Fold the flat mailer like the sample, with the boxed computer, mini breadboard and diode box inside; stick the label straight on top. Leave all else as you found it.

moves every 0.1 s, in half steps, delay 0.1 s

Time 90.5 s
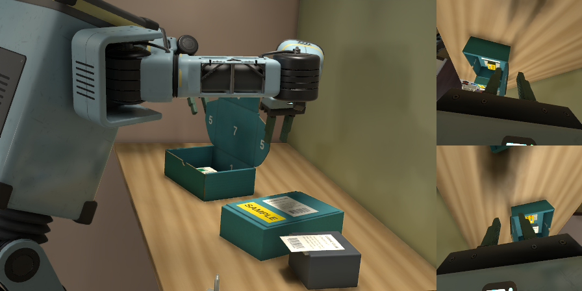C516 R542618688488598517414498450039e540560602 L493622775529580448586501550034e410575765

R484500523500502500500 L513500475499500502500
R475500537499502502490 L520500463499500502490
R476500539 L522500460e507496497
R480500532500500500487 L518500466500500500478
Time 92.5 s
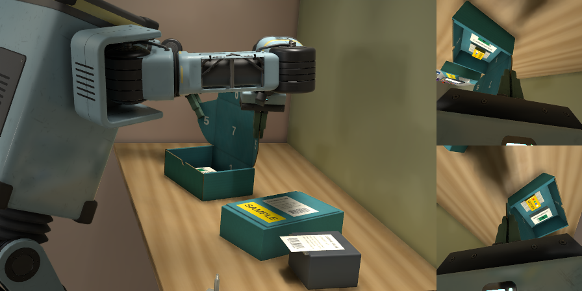C516 R531617696498598520400499495002e539557608 L494622761550580467554501584002e390574771

R485502502501540498500 L492504483500460500500
R485498502501540498500 L493502484500462500500
R484500504501538498500 L493502484500462500500
R484500504503538499500e496488514 L496502484500460500500
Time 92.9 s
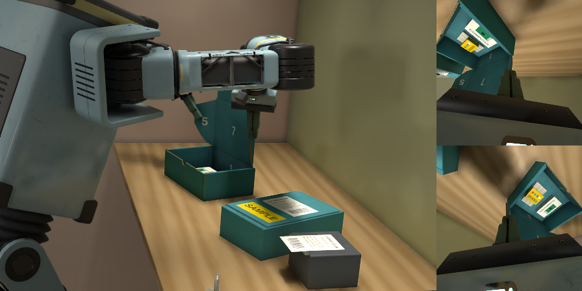C516 R527618696506598520404500528002e538556610 L492622757559579486524499597002e383572772

R485500505503540499500 L496502484500460500500
R486500508503540499500 L497502482500462500500
R486500508504540498500 L499504483500462500500
R486500508504538498500 L501504482500462500500e524506498
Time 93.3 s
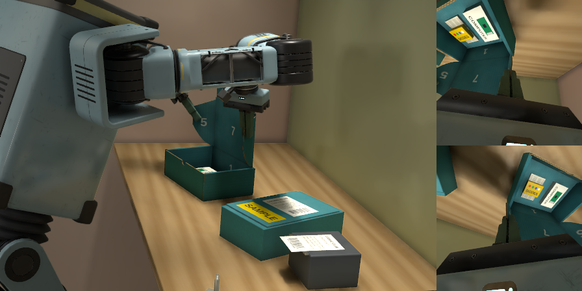C516 R524618697512598518414501552002e538554613 L492622754562578502498499600002e383573772

R485500510504538498500 L501504482500460500500e530506497
R487500511504538498500 L501504482500460500500
R488500512504538498500 L503504483498462499500
R488502512505540496500e490496529 L503506483499462497500
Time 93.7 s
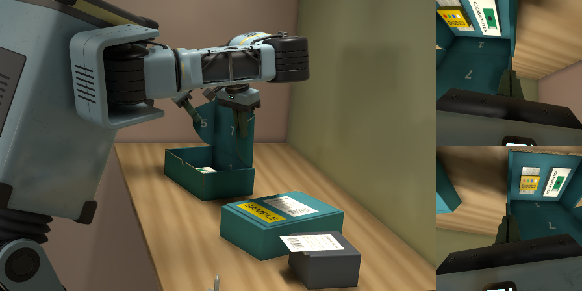C516 R521618699519597515436501576002e536554620 L492622750560577523465499594002e391576771

R488502512505538496500e489492526 L503506483500462496500
R484508504510526487500 L498512485506474487500
R478514494517510475500 L487520487512490477500
R472520485521500466500 L479526488519500469500
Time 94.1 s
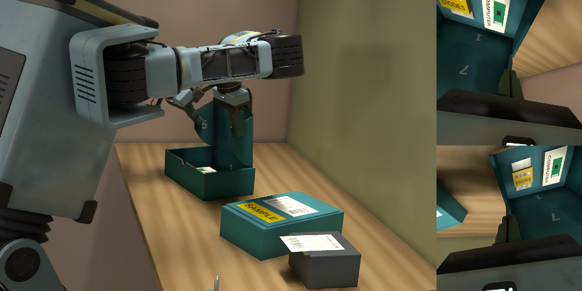C516 R519619700527595514454500589002e534553623 L492623747558572537445501584002e396579769

R472524485521498466500 L478528489519502469500
R475526487521500466500 L482530491519500469500e473546491
R478528489521500466500 L485532491519500469500e477546488
R480530490521498466500e483522539 L485532493520500470500e479548485
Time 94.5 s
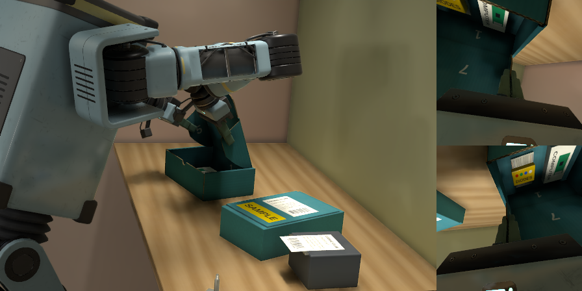C516 R513624697550582527455499589002e533555627 L488628744574549546446503584002e389589768

R481530489520496468500e480528541 L487532494520502470500e480548483
R483530490515492467500e478530540 L489532498523506474500e479540485
R487528490511488467500e478530536 L489530503524510480500e479528488
R491518492505490480500e485518521 L493520503518508490500
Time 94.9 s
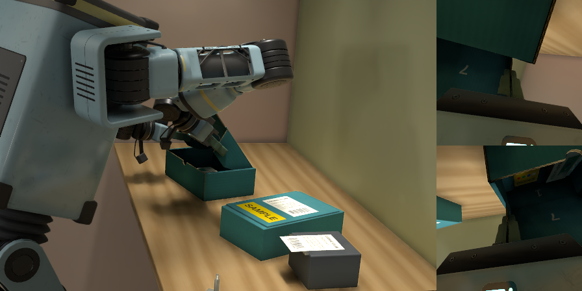C516 R510630695568562538452499588002e529560636 L485634743584522550448503586002e384599764

R495508497504494493500e496506507 L499512502508502498500
R498502499
R498500499500496500500
hold
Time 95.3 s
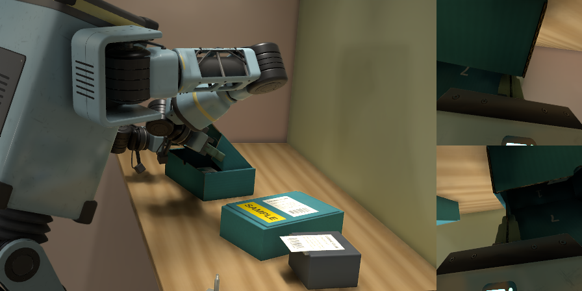C516 R509633694573555541450502586002e526563639 L484636743587513548452499588002e382601763

R497500501500496500524
hold
hold
hold
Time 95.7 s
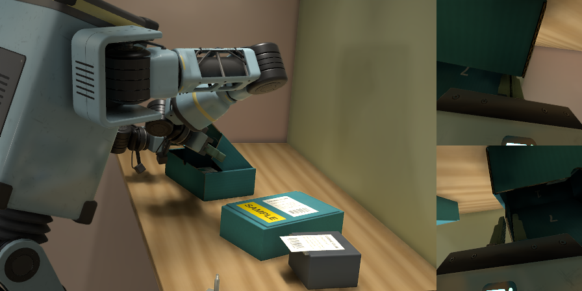C516 R508633694572555542449502586023e526563639 L484636743587513548452499588002e382601763

R503500499
R491490492497500505500
R476476485494502513500
R470460472491504523500
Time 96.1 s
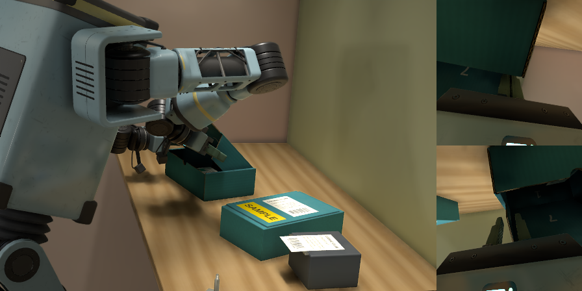C516 R507631693571557542448502586026e527561638 L484636743587513548452499588002e382601763

R473448460485504528500e522458460
R494442456483502532500e532446433
R519442458480500532500
R534434479481500531500
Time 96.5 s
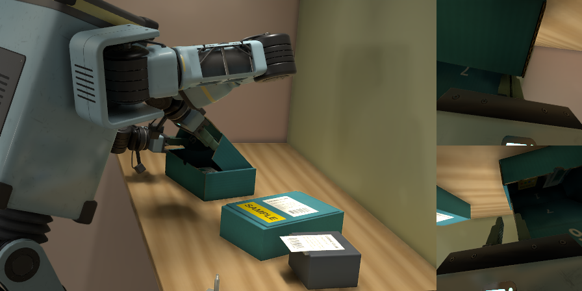C516 R503621686560572535450500587026e532554629 L484636743587513548452499588002e382601763

R535424507481500531534 L501504503
R517430538482500529500
R494446557484500526500
R465468573487500525500e476486558
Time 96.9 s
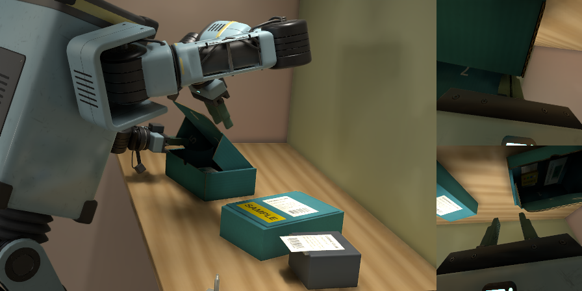C516 R508605688539589523450500586056e534544618 L484636743587513548452498588002e382601763

R447486583487502525500e464494583
R436502585485502524500
R431510582487500522500
R440522545488498521500
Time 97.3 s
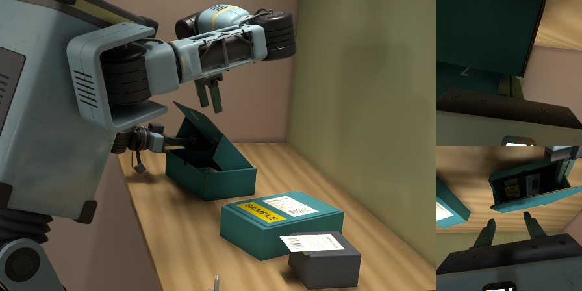C516 R496603705522597512450500587060e526545637 L484636743587513548452498588002e382601763

R451526503491500518500
R463538480493500515500
R468552480494500513500
R479562488495500509500e502530504
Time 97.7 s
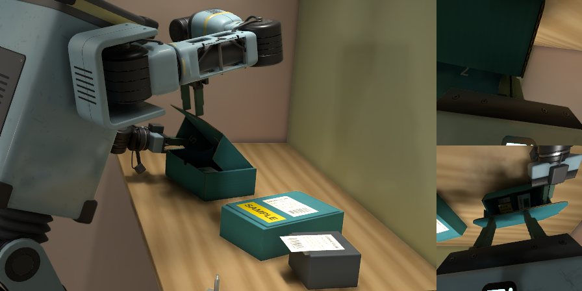C516 R487609707510599506450500587060e525552640 L484637743587512548452498588002e382602763

R491564495
R506558501502500497500
R516552508505500491500
R525544513509500485500
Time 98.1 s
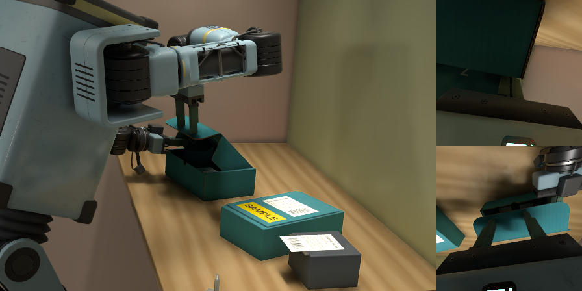C516 R485619706509600505450500587060e525556641 L484637743587512548452498588002e382602763

R532538517512500479500
R534528518515500476500
R534520518517500473500
R530512516516500474500
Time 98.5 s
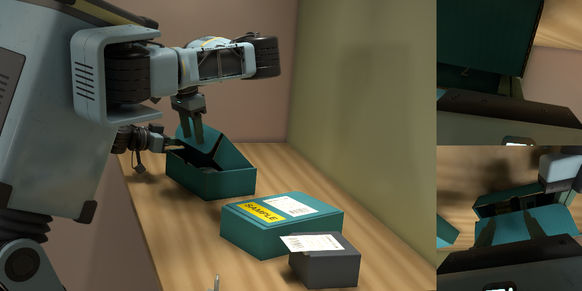C516 R491627709525596514450501587060e523557643 L484636743586513549451498587002e383601763

R523506512513500478500
R508500502505500491500e499492502
R491496492495500511500e503494495
R477490484489500522500
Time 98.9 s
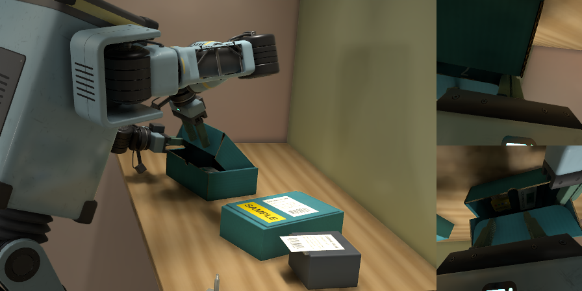C516 R494628711535592520450500586060e523557644 L484636743586513549451498587002e383602763

R472482481487500522500 L498502499499502502526
R472478481488500521500
R476474485489502519500
R485482491493500512500 L491500492496504507500
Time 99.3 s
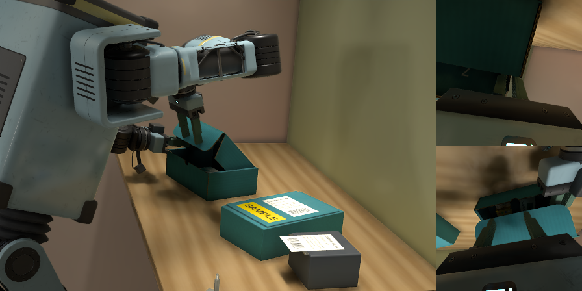C516 R488625707520597512450500586060e524556642 L484637743586514549451498587020e382601763

L475500483493506515500
L460498473491510523500
R500500500 L451498468488512528500
L459496491487514532500
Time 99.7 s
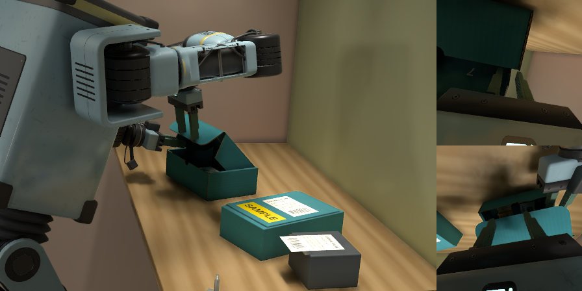C516 R486622706515599509450500586060e524556641 L478637739586528543456497590028e376596766

L473496521486514534500e463430527
L486490550486512534500e464418525
L494488564487512532500e463418519
L507482565486514531500e480422514
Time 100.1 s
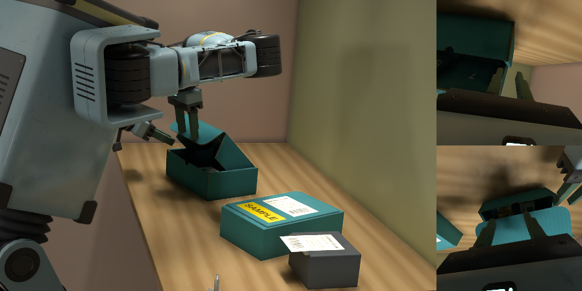C516 R486622706515599508450500586060e524556641 L473636743581549532465496594028e370585770

L519480561486512531500e506428513
L538472553487512529500
L555466545487512529500
L563464538487512529540
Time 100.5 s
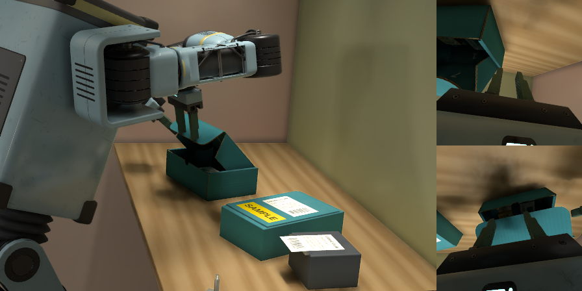C516 R486622706515599508450500586060e524556641 L478630757569570518476499597028e374566773

L566468531487512529540
L565478516483514527540e581476493
L561494488479518523540
L558512465477522519540
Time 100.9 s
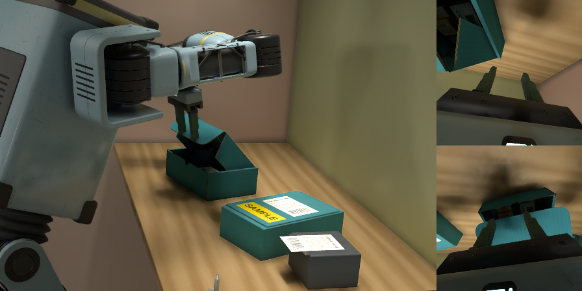C516 R486622706515599509450500586060e524556641 L491624763556583506483504599061e387559772

L558518455475524518535
L557518453476524516500
L555518452476524516500
L551518447476522516500
